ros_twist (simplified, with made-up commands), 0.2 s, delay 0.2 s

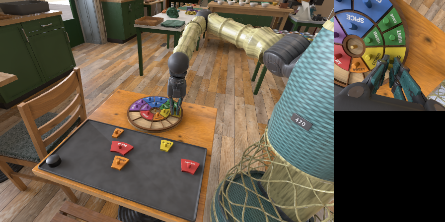R 450 -381 798, 0 0 -100, -91 40 0, 12. Base. Camera 742 229 1299, -30 -74 -61, -93 36 3

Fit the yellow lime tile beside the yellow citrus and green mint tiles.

twist: {linear: {x: 0.000, y: -0.002, z: -0.002}, angular: {x: 0.00, y: 0.00, z: 0.00}}
gripper: {position: 0.000}
cmd_vel: {linear: {x: 0.000, y: 0.000}, angular: {z: 0.00}}
